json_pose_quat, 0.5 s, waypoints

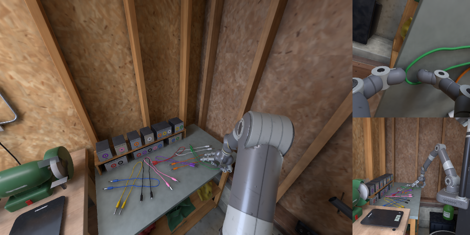R 551 -214 9, 14 5 -99, 67 73 13, 16, tips 0 -21 158, 30 125 157, 0 19 160, -30 120 161. Base. Camera 30 147 737, 86 -9 -50, -11 -99 0
{"arm": {"position": [0.551, -0.214, 0.009], "rotation": [0.058, 0.365, 0.928, 0.050], "gripper": 0.016, "thumb": [0.000, -0.021, 0.158], "index": [0.030, 0.125, 0.157], "middle": [0.000, 0.019, 0.160], "ring": [-0.030, 0.120, 0.161]}, "base": [0.000, 0.000, 0.000]}

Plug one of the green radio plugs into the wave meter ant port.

{"arm": {"position": [0.551, -0.214, 0.058], "gripper": 0.017, "ring": [-0.030, 0.122, 0.159]}}
